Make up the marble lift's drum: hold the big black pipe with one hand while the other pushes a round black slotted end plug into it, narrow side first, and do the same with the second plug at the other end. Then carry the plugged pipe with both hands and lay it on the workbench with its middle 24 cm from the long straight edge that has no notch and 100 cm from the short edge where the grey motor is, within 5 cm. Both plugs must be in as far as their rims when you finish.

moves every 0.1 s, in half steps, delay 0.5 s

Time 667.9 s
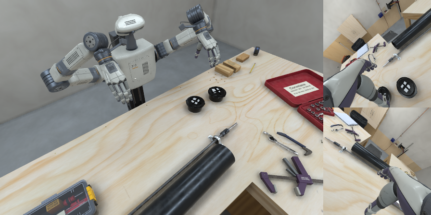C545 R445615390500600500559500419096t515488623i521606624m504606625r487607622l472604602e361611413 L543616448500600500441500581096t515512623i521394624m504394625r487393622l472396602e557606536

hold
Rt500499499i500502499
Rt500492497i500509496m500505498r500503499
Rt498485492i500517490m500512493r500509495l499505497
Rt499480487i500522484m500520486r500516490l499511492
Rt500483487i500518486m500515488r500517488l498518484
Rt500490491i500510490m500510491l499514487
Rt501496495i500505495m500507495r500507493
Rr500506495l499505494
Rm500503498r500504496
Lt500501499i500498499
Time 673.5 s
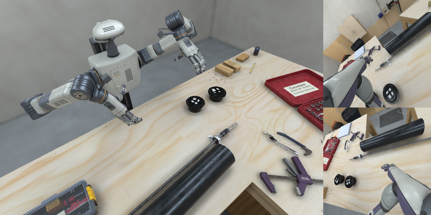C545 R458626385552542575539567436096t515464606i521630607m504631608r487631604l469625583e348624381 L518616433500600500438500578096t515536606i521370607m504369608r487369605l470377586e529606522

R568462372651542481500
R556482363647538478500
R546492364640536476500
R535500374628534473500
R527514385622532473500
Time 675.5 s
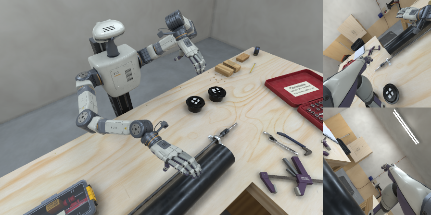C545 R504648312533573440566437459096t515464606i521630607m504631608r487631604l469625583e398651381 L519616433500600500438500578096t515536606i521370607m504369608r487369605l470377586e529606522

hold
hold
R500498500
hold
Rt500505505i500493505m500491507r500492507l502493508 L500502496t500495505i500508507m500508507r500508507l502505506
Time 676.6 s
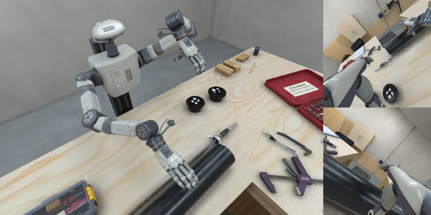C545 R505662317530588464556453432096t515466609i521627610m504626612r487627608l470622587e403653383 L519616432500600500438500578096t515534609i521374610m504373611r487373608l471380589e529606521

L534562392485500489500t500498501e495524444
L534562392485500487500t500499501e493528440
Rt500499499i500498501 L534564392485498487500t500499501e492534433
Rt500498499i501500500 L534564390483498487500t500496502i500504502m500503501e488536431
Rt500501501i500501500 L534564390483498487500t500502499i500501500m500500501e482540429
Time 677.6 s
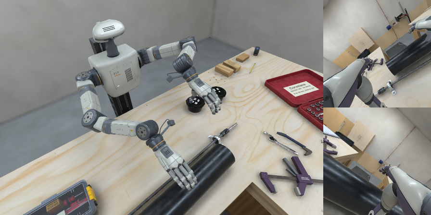C545 R505662317530588464556453432096t515473614i521618616m504619617r487620614l472617593e403653383 L534643385518596479439527575096t515525615i521382617m504381617r487380613l472383593e528618496

L519534443490500493500
L512520465494500494500
L505506484
hold
L502498500498498500500
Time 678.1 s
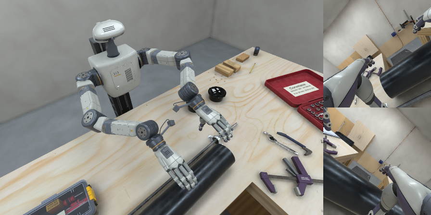C545 R505662317530588464556453432096t515474615i521619616m504619617r487620614l472617593e403653383 L543658358527591467442542570096t515526616i521381616m504380617r487380613l472383593e519630476

hold
hold
R500508498 L500508498
R502518498t500501500i500499500l500499501 L502518498t500499500r500501500l500501501
R506532494 L504534494
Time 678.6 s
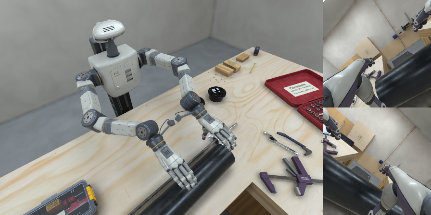C545 R505662317530588464556453432096t515474615i521619616m504619617r487620614l472617593e403653383 L545662351530588464444547568096t515526616i521381616m504380617r487380613l472383593e513636469

R510546493 L509544490
R513556489502500500500 L511554487e489526487
R513558485 L515558485e483526481
R513554483 L515554483
R513548485 L513548483
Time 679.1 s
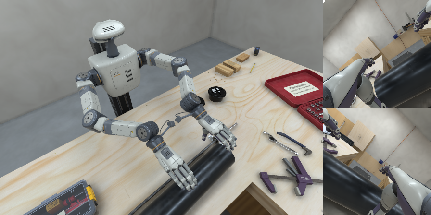C545 R505664317530588464556453432096t515475615i521619616m504619617r487620614l472616593e403654383 L546664351530588464444547568096t515525615i521381616m504380617r487380613l472384593e513636468

R511538487 L511540487
R509530490 L509530490
R504520494 L504520494
R502512498 L502510496
R502504498 L500504498
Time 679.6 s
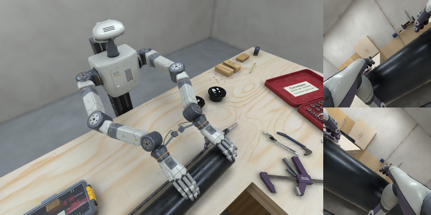C545 R508678314530589465557453432096t515475615i521618616m504619617r487620614l472616594e407659386 L549678347530588464444547568096t515525616i521381616m504380617r487381613l472384594e510643464

hold
hold
Rt500502502i500496503m500495503r500495503l500495504 Lt500498501i500505503m500505503r500503503l500505504
Rt500504503 Lt500496503
Rt500504503i500495503m500496503r500495503l500495504 Li500505503m500505503r500504503l500505504
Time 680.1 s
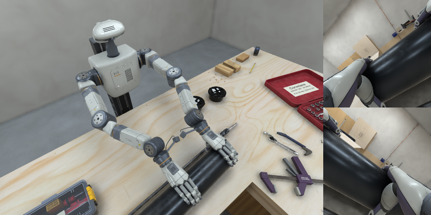C545 R510684312530588464556453432096t515475615i521618616m504619617r487620614l472616594e411661388 L551684345530588464444547568096t515525616i521381616m504380617r487381613l472384594e505649460

Rt500503502i500499500m500496503r500496503l500499500 Lt500497502i500499499m500505503r500506503l500505504
Rt500503501m500496503r500496503 Lt500501499i500498499m500504503r500506503l500505504
Rt500503501m500495503r500496503l500501499 Lt500503498m500505503r500505503
Rt500502501i500501499m500499500r500499500 Lt500496501i500502501m500501500r500500501l500501500
Rt500502501m500500499 Lt500480506i500510504m500504500r500502501
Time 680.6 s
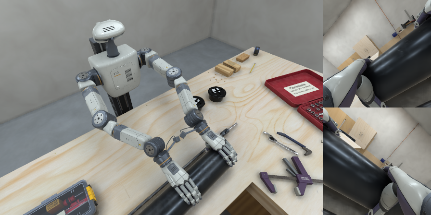C545 R510684312530588464556453432096t515478617i521616618m504615620r487615616l472612597e411661388 L550684345530588464444547568096t515522617i521385618m504385620r488383616l472389597e505649460

Rt500505502i500499501m500497501r500498501l500498502 L500502500t501464508i500517506m500508500r500506502l500498499
R500502500t500519505i500491504m500492502r500497501 Lt502465506i500517505m500512501r500507502l500498498
Rt501533505i499483506m500487503r500494502 Li499519505m500515502r500508502l499500500
Rt501536504i499482505m500485502r500492502l500498501 Lt502467503l500501500
Rt501535503m500484502 Li499518505
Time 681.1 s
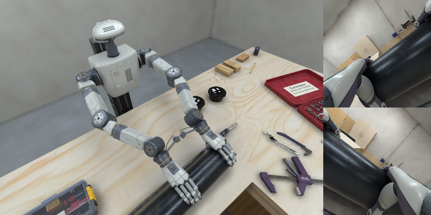C545 R510684312530588464556453432096t515481619i521615618m504612622r487612619l472612597e411661388 L550684345530588464444547568096t515520618i521384618m504389623r488388619l472394601e505649460

Rl501497502 Ll500498499
Rr501492502
Rl500497502
hold
Lt501469503m500516503
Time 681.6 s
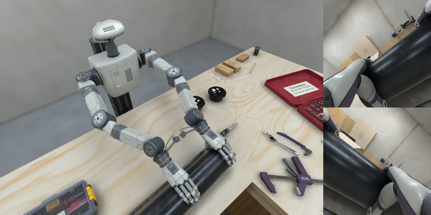C545 R510684312530588464557453432096t515487621i521612619m504611623r487612619l471610598e411661388 L550684345530588464444547568096t515513621i521389620m504390622r488389619l472397603e505649461

R502498500e502490500 L502496498e496494498
R502488500e502480500 L502488498e496484498
R502474500e502472500 L502474498e496474498
R500458502e502464500 L500458500e498464498
R498442504e500454500 L498446502t501471502i499520505m500517502r500509503e498456498
R500430504e500444500 L498440504e498450498
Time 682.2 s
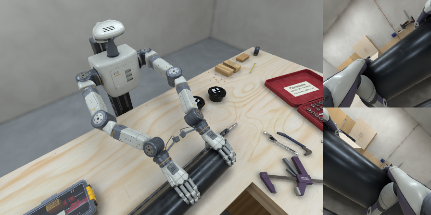C545 R510684312530588464557453432096t515487621i520612619m503611623r487611619l472609599e411661388 L550684345530588464444547569096t515512622i521388619m504388623r488388619l471395602e505649461

R498434504t497533502i500484505m501483502r501491503e500448498 L498448504e498454498
R500440504e500452498 L498454502m500518502r500511503e498456496
R500450502e500458500 L498460500e496462498
R500456502e500462500 L500462500e496466498
R500460504t497533502i500483505r501489503e500466500 L498468502e498470496
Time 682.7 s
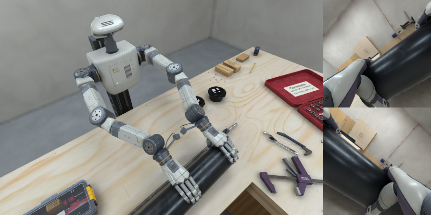C545 R510676311530589465557454432096t517488622i520612619m504611623r487611619l471608599e411654388 L551675345530588464445547569096t514512622i521387619m504388623r488387619l472395602e505641461

R498460504e500468500 L498468502t501473502i499521506e498472498
R498454504e500462500 L498462502e498464498
R500448504e500454500 L500456502e496458498
R500454506e500458500 L500458502e496462498
R498452504e500458500 L498458502e496462498
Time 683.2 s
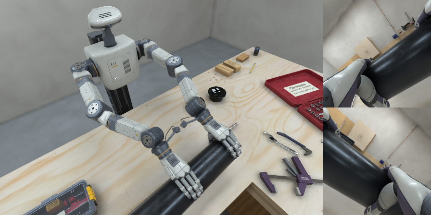C545 R510665311530589465557453432096t516488622i521612619m504611623r487612619l472608599e411642388 L551664345530588464444547569096t515512622i521387619m504388623r488388619l472395602e505630461

R500446504t497532502m501482503l500499501e500454500 L498452502e498454498
R500450504e500456500 L500456502t501474502m499519502r501512503e496458498
R498454504e500458500 L498458502e496462498
R498450504t497531502r501488503l500499500e500456500 L498456502e496458498
R498448504e500454500 L498452502e496454498
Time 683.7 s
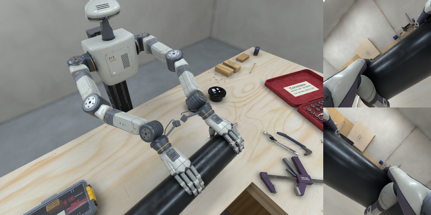C545 R510655311530589464557453432096t516488622i521612619m504611623r487612619l472608599e411632388 L551655345530588464444547569096t515512622i521387619m504388623r488388619l472395602e505621461

R500446504e500452500 L500452502e496454498
R498452504e500458500 L498458502e496462498
R498450504t497531502l500499502e500456500 L500456502e496460498
R498454504e498454500 L498458502e496458498
R500458504e500456500 L500464502e496460496
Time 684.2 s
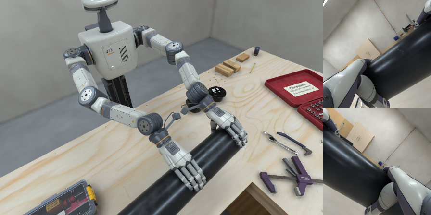C545 R510643311530588464557453432096t515488622i521612619m504611623r487612619l472609599e411621388 L551643345530588464444547569096t515512622i521387619m504388623r488388619l472395602e505610461

R498470506t497530502i501484504l500500499e500472500 L498476502e496474498
Rl500496503e500486498 L498486502i499522506m500519503r500513504
Rr501487504l501500500
Ri500484505l500499501
Rt496530502l500496503
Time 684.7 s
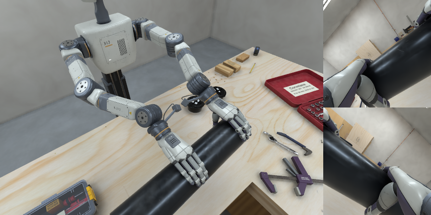C545 R510633311530588464557453432096t515488622i521612620m504611623r488612619l471610598e411610388 L551632345530588464444547569096t515512622i521387619m504388623r488388619l472395602e505598461

Lt500474502r501514504
R498488506r500486504
R497488510 L498496508
R495490518498500498500 L495496516496498500500
R492490536496500496500 L494496532494498498500
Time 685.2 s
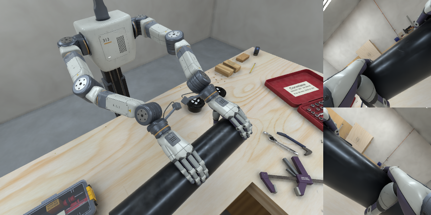C545 R510631311530589464557454432096t515487622i521612620m504611624r488611620l471611598e411606388 L551631345530588464445547569096t515512622i521387619m504388623r487388619l472395602e505595461

R489490551494502494500 L489496547492498496500e563478558
R484488573490502491500t496530502r501485504l501497502 L484496569488498493500
R481488589489500489500 L479496587486498491500
R478488599487500489500 L476494597484498491500
R478490603487502489500e452542497 L476494599485498489500
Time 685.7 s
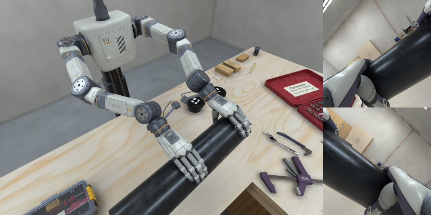C545 R510631313531588463556452433096t515487622i521612620m504611624r487611620l471610599e409607387 L550631347530588463445548569096t515512622i521387619m504388623r488388619l472395602e508594463

R478490605487502489500e462538502 L476496599485498489500
R478490603487502487500e470538506 L476498599484500491500
R478492605487500487500e477538509 L476498599484500491500t500473502r501516504l500499499
R478492605489502489500e485536511 L476498599485500489500
R478492605487502489500e493536514 L474498599485498489500
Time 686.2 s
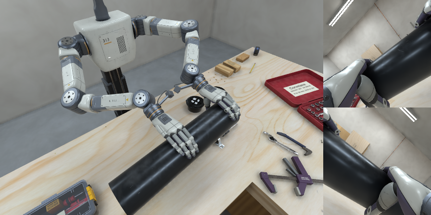C545 R506630332537581454552441438096t515487622i521611620m504611624r487611620l471610599e395619383 L546630366537581455449559563096t515512622i521387619m504388623r488388619l472395602e527591483

R480492603487502489500e497536516 L476498599485498489500
R480492603487500489500e503534518 L476498597485500489500
R480492603489502489500e509534521 L476496597485500489500
R480494603489502489500t496529502m500483502l501497502e515532521 L474498597484500491500
R480494601487502489500e519530523 L476498595484500491500
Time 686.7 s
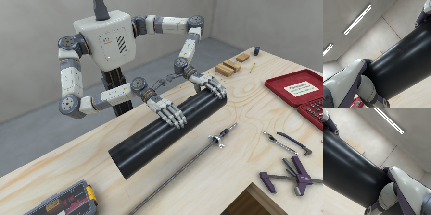C545 R500629358544570444544429445096t515487622i521611620m504610624r487611620l471610599e387629385 L541629391544570444457571555096t515512622i521387619m504388623r488388620l472396602e537594506

R485494589489502489500e521526521 L479498583486500491500
R488494573492502492500e521522521 L482498569488498491500
R491494554494500494500e517516517 L485498547492498494500
R494496536496500496500e513510511 L488500529
R497496520 L491500516496500498500
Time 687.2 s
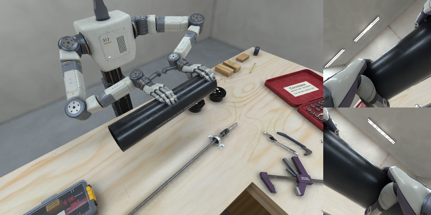C545 R494628383550558436536418455096t514487622i521611620m504610624r487611620l471610599e387638389 L535628415550558436464581546096t515512622i521387619m504388623r487388620l472396603e541598527

hold
hold
hold
Rt498529503i500486504 Lt500476503i499520505m501517502r501510503l500496498
Lt500489502i500509503m500508501r500506502l500499499
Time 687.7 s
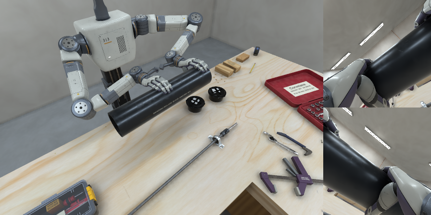C545 R492627397553550432531414461096t514487622i521611620m504610624r487611620l472610599e390643393 L532628429553551432469586540096t515512622i520387619m504388623r487388620l471396603e540601540

Lt500501500i500499500m500499500r500499500l500501500
Lt500503499i500497499m500498499r500498498l500499500
R502496504 Lt500505497i500496497m500496497r500496497l500497498
Rt499530503r501487503 Lt501508496i500493495m500493494r501495496l501492495
Lt500510494i501492494m501493494r501495496l501491493
Lt500507497i501493495m501497497r501496497l502491493
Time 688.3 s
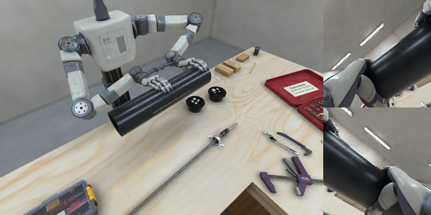C545 R491627397553550432531413461096t514486622i521611620m504610624r487610621l472609599e390643394 L532628429553550432469586540096t515513622i520387619m504388623r487388619l471395602e540601541

Lt498502498i501499499r500498498l502492492
L502498504t501500499i500504503m500502501l502493493
Rt494530503i501487504r501488503l500499500 L508500508t501502498i500502502m500498498r500497497l502492491
L517500515t502506496i500499499m500495496r500496496l500495494
L527500524r500497497l500499499
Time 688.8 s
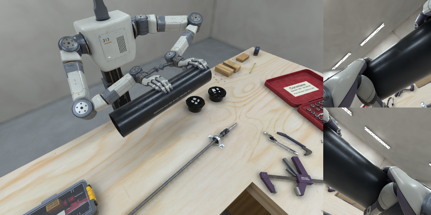C545 R492627397553550432531414460096t517486622i521611620m504609624r487609621l472608600e390643394 L532628429553550432469587539096t514524617i521377613m504380617r487380614l470387596e540601540

L534498530m500498499l501502502
R498494502498500502500t493531503r501489503l501500500 L542498536l501503503e489488553
R498496502492498506500 L544500539
R498496504487496509500t492531503m501484502r501490503 L542500536502500502500t500501499i500499499m500499499r500498499l500499499
R498498504481494513500 L532502534506500504500l500499500
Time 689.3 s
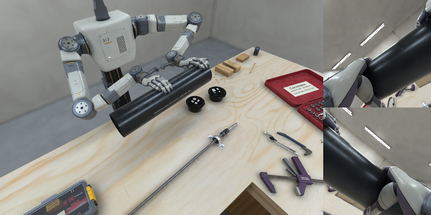C545 R492627397553551432531414460096t517486622i521611620m504609624r487609621l472608600e391643394 L535628431554550432469587539096t515529613i521377613m504377614r487376610l470377586e540601543

R498498504475492517500 L522502531510500509500
R498498502471490520500t492531502r501489503e483472479 L510506527517500513500l500499500
R498496500469490522500 L501508522523500517500
R496498502471490524500 L493512518527502520500l500499499
R496500502471490524500e483470479 L489514517529502522500
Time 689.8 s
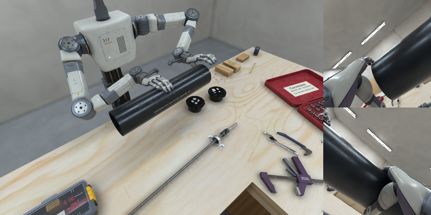C545 R492627397552549430536413466096t517486622i521611620m504610624r487610621l472608599e390642393 L545628440553551432469586540096t515531611i521375611m504375613r487375609l471379588e537599556

R498500502471490522500 L487514515531502522500
R498498502469490522500 L487518515531502524500
R498498502471490522500t491530502i501486504m500482502r501487503e485466481 L487530511531502524500
R498498500471490522500 L486546505531500524500
R498500500471490522500 L488564497531500524500
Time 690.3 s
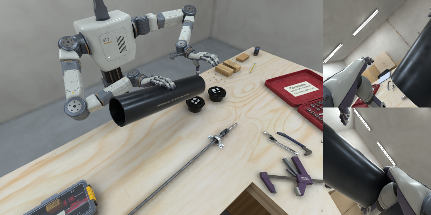C545 R492628397550539423555416493096t517486622i521611620m504610624r488610621l472609599e386636388 L546632446544570443458572555096t515532611i521375611m504374613r487374608l470378587e533596566

R498500500471490522500e487464483 L488578491531502524500
R496500500471490522500 L491586489529502522500e519490445
R496498500471490522500 L491588489529500522500
R496500500471490522500 L493584490525500517500
R498498500471490522500 L492582492519502513500
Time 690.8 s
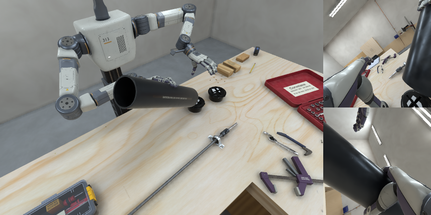C545 R492628397550528418570431520096t517486622i522611620m505610624r488610621l473609599e382628383 L543641449526590465446544572096t515532611i521375611m504374613r487374608l470378588e533594565

R498498500469490522500t489530502 L494574496512502509500
R498498500469490522500e491458487 L496562500506500504500
R496500502471490522500 L498542502e505510484
R496498502471490522500 L498526502
R496496500473490520500 L500510502
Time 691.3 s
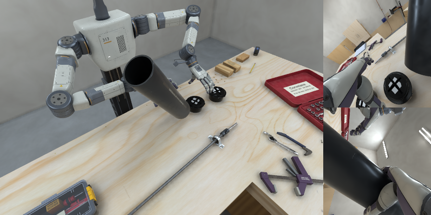C545 R491629396554516417579455542096t517486622i522611620m505610624r488610621l473609599e378619380 L540664447508599489442514580096t515532611i521375611m504374613r487374608l470378588e538593551

R496496498477492517500e494458494 L498504502
R498498500483494513500
R500498502487496509500
hold
R500494500498500502500
